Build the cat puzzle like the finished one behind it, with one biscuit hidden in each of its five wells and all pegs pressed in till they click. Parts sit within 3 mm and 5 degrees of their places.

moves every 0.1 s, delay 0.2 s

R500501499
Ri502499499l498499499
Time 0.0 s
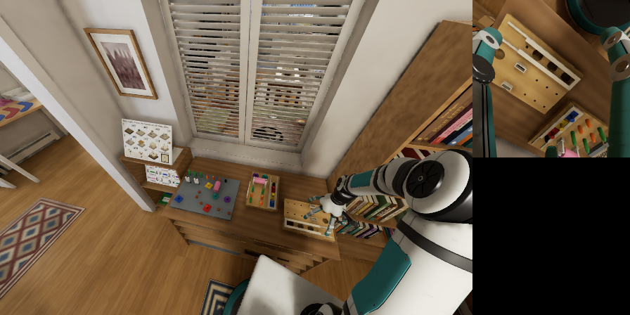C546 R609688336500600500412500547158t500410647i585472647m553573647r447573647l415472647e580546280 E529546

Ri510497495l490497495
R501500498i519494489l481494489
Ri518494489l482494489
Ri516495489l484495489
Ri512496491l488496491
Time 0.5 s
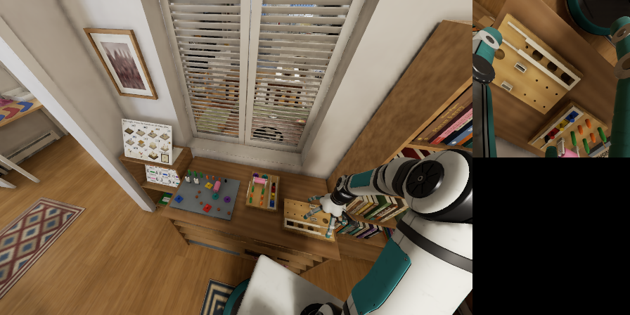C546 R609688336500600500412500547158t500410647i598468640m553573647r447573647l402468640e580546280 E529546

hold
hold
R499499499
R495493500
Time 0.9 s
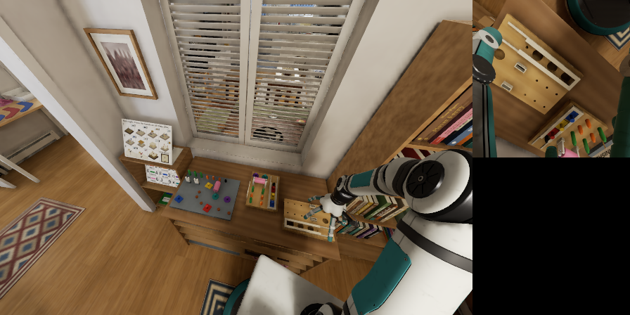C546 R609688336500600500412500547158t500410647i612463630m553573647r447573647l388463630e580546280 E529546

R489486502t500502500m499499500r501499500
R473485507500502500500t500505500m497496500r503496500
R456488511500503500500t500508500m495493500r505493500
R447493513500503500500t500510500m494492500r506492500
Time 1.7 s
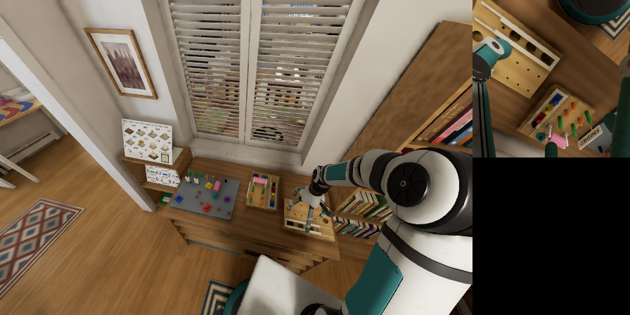C546 R583680343501600500414501551137t500424647i612463630m545562647r455562647l388464630e569542278 E529546

R447498513500503501500t500506500m494491500r506491500
R446498513500503501500t500507500m494491500r506491500
R446499514500503501500t500508500m493491500r507491500
R446499514500503501500t500508500m493491500r507491500
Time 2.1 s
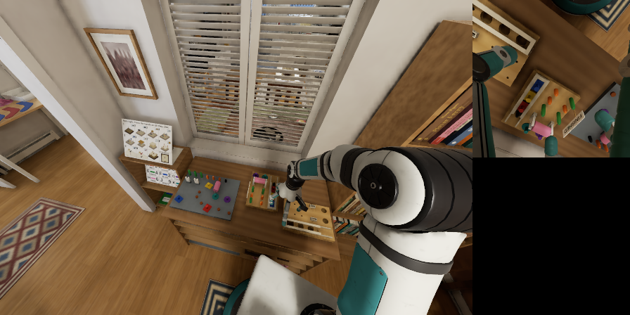C546 R562680349501600500416501554117t500430647i612463630m538553647r462553647l388464630e560543280 E529546

R447498514501503501500t500508500m493491500r507491500
R447497514501503501500t500508500m493491500r507491500
R447498513500503501500t500508500m493491500r507491500
R446499513500503500500t500509500m493490500r507490500
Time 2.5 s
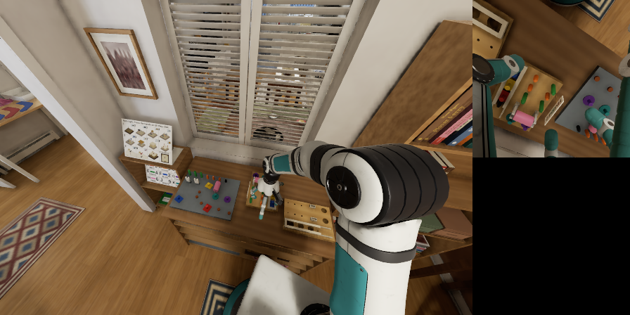C546 R536679356501600500419500559090t500442647i612463630m529541647r471541647l388464630e550545283 E529546

R446499513500503500500t500510500m493490500r507490500
R446498514501502501500t500510500m493490500r507490500
R447498514501502501500t500511499
R447498513500503501500t500511499m496495499r504495499
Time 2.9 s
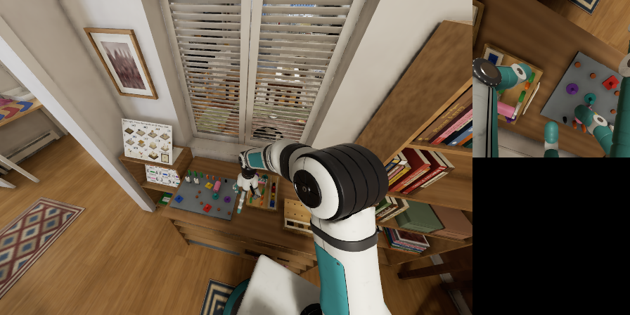C546 R512678362501600500422501562063t500453647i612463630m521529647r479529647l388464630e540550288 E529546

R447498513500503501500t500511499m497496499r503496499
R447498513501503501500t500511500
R449498513501503501500t500503499i500500499m497496498r503496498l500500499
R460498510t500515493i498501501m490486493r510486493l502501501
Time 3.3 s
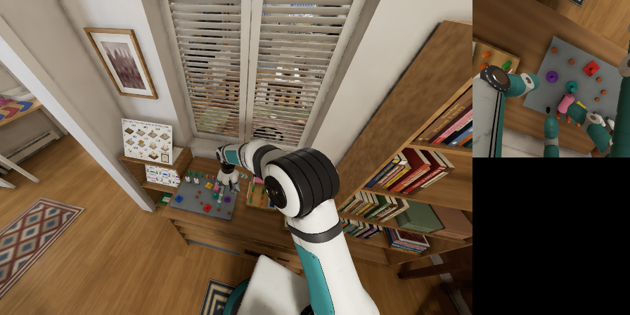C546 R489677368501600500424501565043t500467646i612463630m516523647r484523647l388464630e530557292 E529546

R474499506500501500500t500501501i501500499m500500501r500500501l499500499
R489500502t500500502
R498500499t500499501m502502501r498502501
R501500498t500499501m502503501r498503501
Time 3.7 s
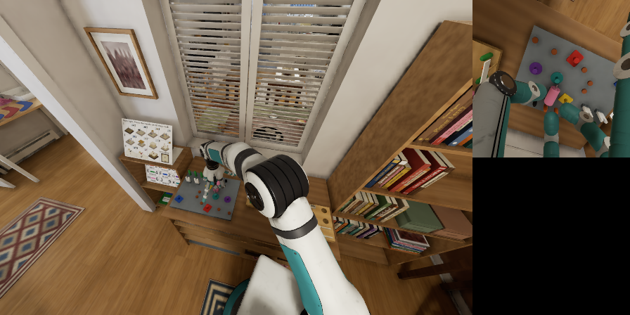C546 R474676372501600500426501567024t500477643i608465634m511515643r489515643l392465634e522565295 E529546

Ri504499496l496499496
hold
hold
Ri502499497m501501500r499501500
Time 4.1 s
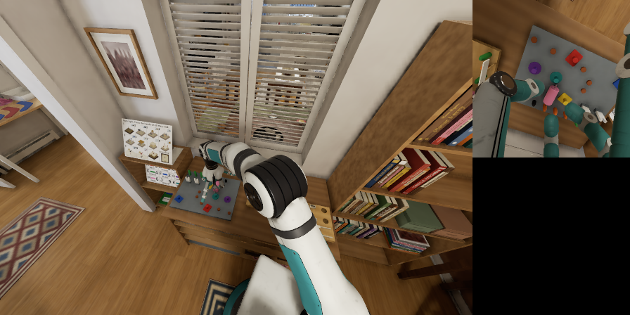C546 R473676372501600500426500568036t500473646i610464632m515520646r485520646l390464632e521566296 E529546

R501501498
Ri502499498
R501500498i502499498
R501500498
Ri504499496
R501501499
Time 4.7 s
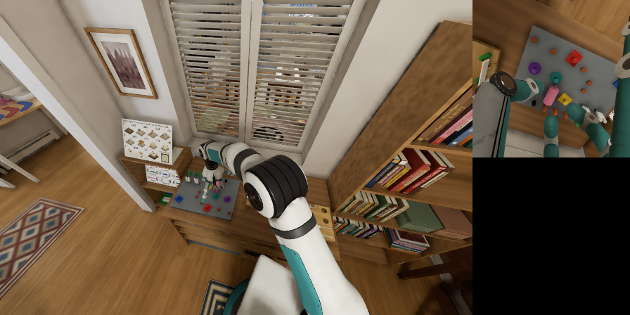C546 R473676372500600500426500568038t500473647i609465633m516522646r484522646l390465632e521566296 E529546

R501505499e500505500
R501510498e500510500
R500515498e500515499
R500518499e500519499
R500523499e499522500
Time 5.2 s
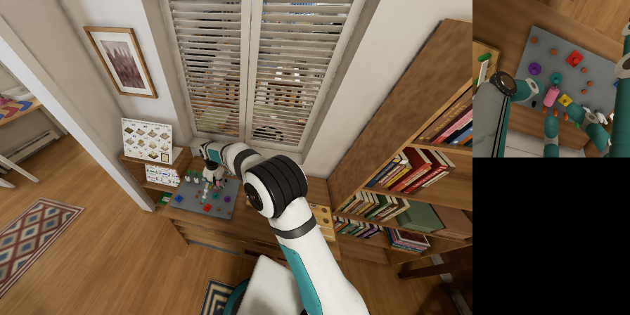C546 R473677372501600500426500568038t500473647i609465633m516522646r484522646l390465632e521566296 E529546

R501527498e499523501
R501525498e499522500
R501523499e500522500
R500521499e500521500
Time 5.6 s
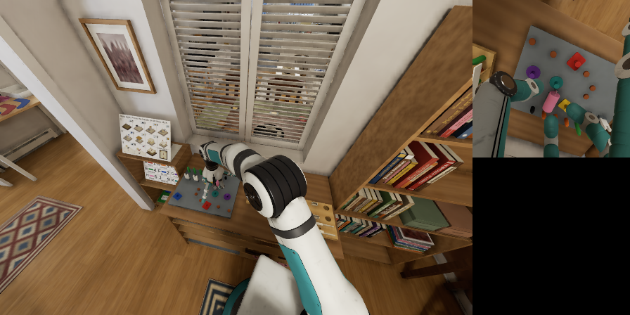C546 R473678372501600500426500568038t500473647i609465633m516522646r484522646l390465632e521566296 E529546

R500520498e500520499
R500520498e500520499
R501521499e500521500
R501520499e500520500
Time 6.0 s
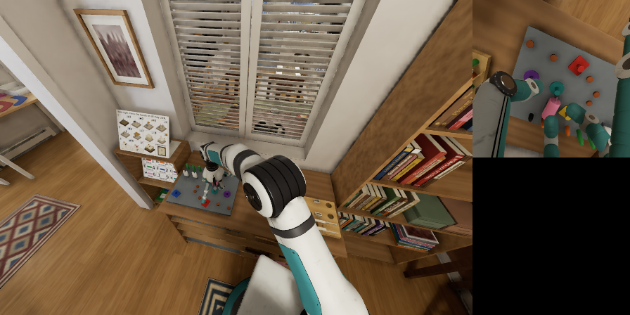C546 R473678372500600500426500568038t500473647i609465633m516522646r484522646l390465632e521567296 E529546

R501519499e500519499
R500520499e500520500
R500520499e500520500
R500519498e500519499
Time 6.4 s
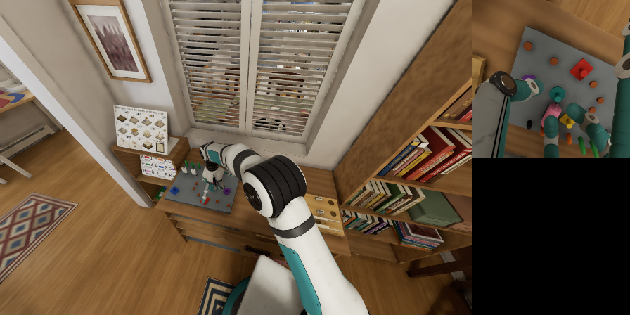C546 R473678372500600500426500568038t500473647i609465633m516522646r484522646l390465632e521568296 E529546

R501520498e500519499
R501521498e500520500
R501520499e500520500
R500519499e500520499
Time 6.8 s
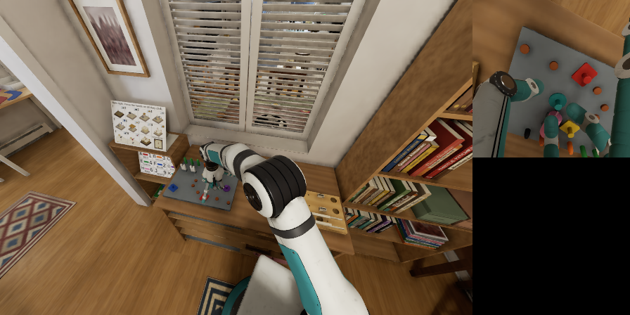C546 R473678372500600500426500568038t500473647i609465633m516522646r484522646l390465632e521566296 E529546

R500520499e500520499
R500521499e500520500
R501519499e500519500
R501519499e500519499
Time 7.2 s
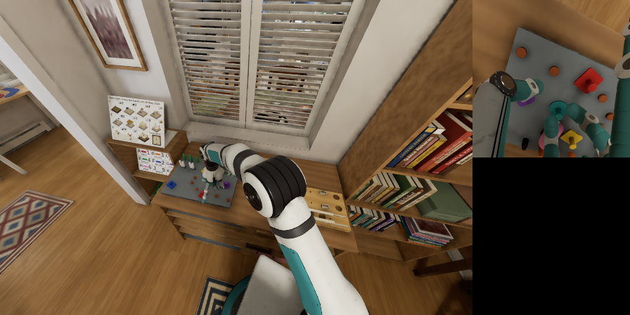C546 R473678372500600500426500568038t500473647i609465633m516522646r484522646l390465632e521566296 E529546

R501518498e501519499
R500514498e501517498
R500508499e501511498
hold
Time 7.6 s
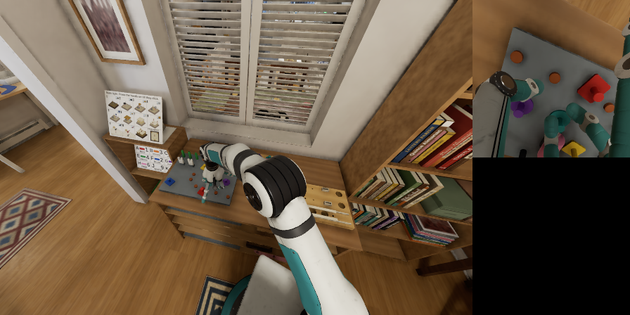C546 R473678372500600500426500568038t500473647i609465633m516522646r484522646l390465632e521566296 E529546

hold
hold
hold
hold
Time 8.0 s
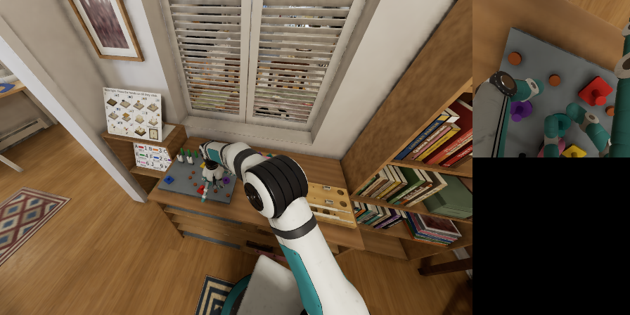C546 R473676372500600500426500568038t500473647i609465633m516522646r484522646l390465632e521566296 E529546

R499511500
R498521501
R497532502
R496537502
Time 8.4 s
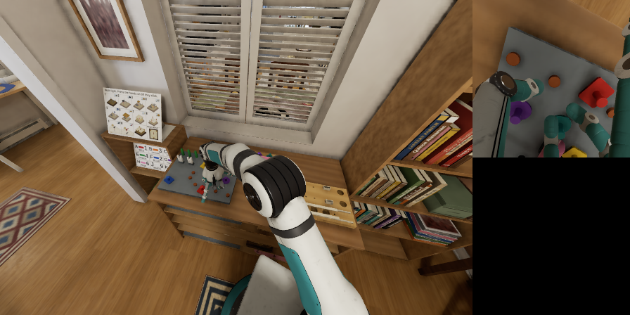C546 R473679372501600500426501568038t500473647i609465633m516522646r484522646l390465632e521567296 E529546

R497531501
R499520499
R500512499501500501500
R501509498
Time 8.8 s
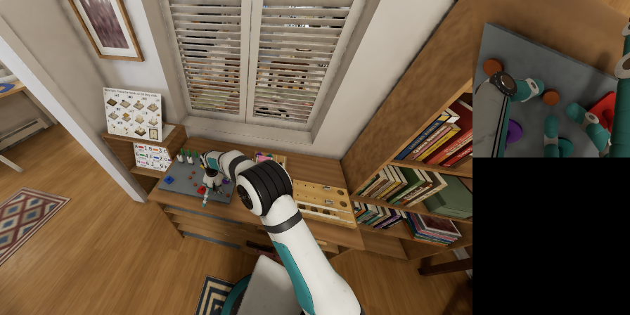C546 R472692373501600500426501568038t500473647i609465633m516522646r484522646l390465632e518575300 E529546

R501505499
hold
Rt500502499i503499497m499498499r501498499l498499498
Rt500507497i501499499m497495498r503495498l500499500
Rt500511495i498501502m495493496r505493496l503501503
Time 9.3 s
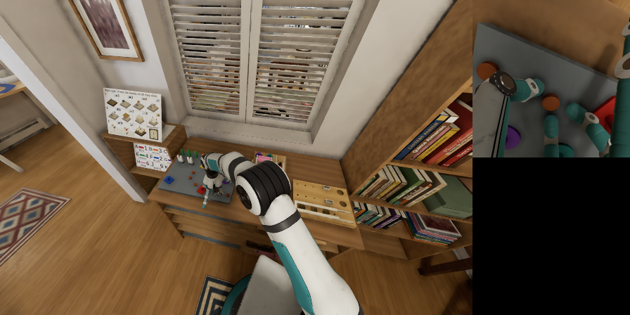C546 R471694373500600500426500568038t500473646i609465633m516522646r484521646l390465632e517576302 E529546

R501502499t500507497i495502504m496495498r504495498l506502505
R501499498t500494503i504499496m503504503r497504503l496499496
R501497498t500493505m503505504r496505504
Rt500498504m501502503r499502503
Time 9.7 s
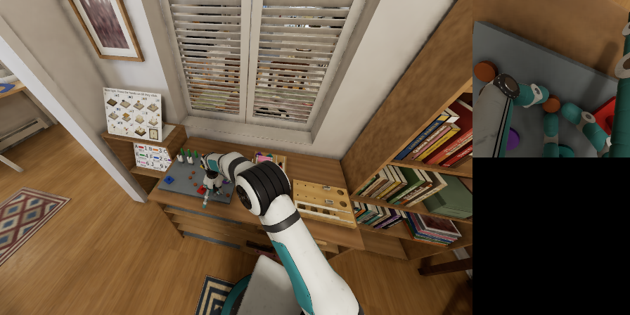C546 R471695373500600500426500567022t500482642i607466635m512516643r488516643l393465634e517576301 E529546

Rt500506501m497496501r503496501
Rt500509500m494492500r506492500
Rt500506500
Rt500505500
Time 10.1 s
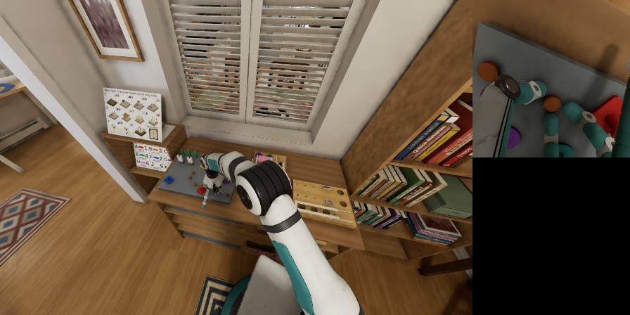C546 R471694373500600500426500568029t500478647i612464630m513518647r486518647l387463629e517576301 E529546

Rt500502499m499499499r501499499
Rt500506496i497501502m497496497r503496497l503501503
Rt500507495i494502505m496495496r504495496l506502505
Ri494502505l506502505
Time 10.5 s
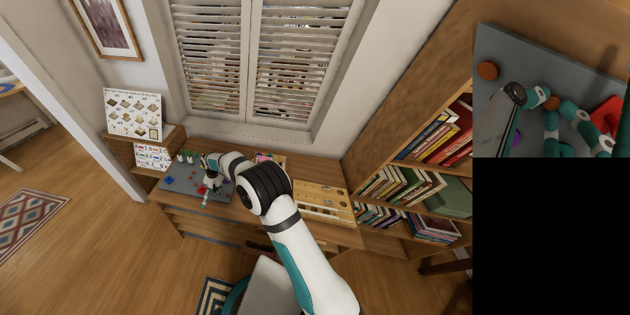C546 R471694373500600500426500568018t500484647i612464630m510514647r490514647l387463629e517575301 E529546

Rt500506497i494502505l506502505
Ri494502505l506502505
Ri494502504m497496498l506502505
R501499499i494502504l506502504
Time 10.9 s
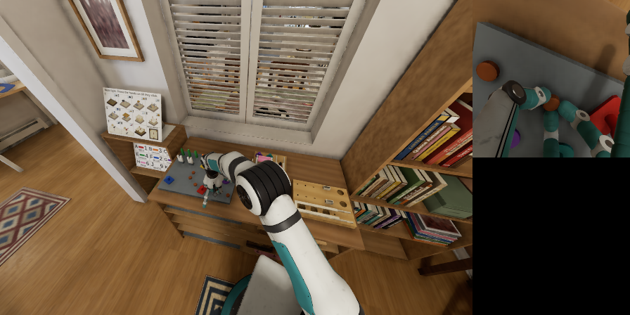C546 R471694373500600500426500568015t500485646i605466635m509513646r490513646l394466635e517576301 E529546

R501491499i493502504l506502504
R501479499t500505498i493502504l507502504
R504463498i494502504l507502504
R509451497500499500500i495502503l507502504
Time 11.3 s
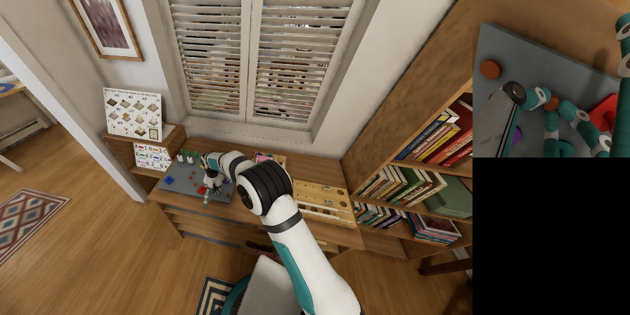C546 R472691373500600500426500568015t500485646i597469640m509513646r491513646l401468640e518575301 E529546

R518448495500498500500i495502503l506502503
R527453493499497500500
R538463490499496500500
R547475489500495500500
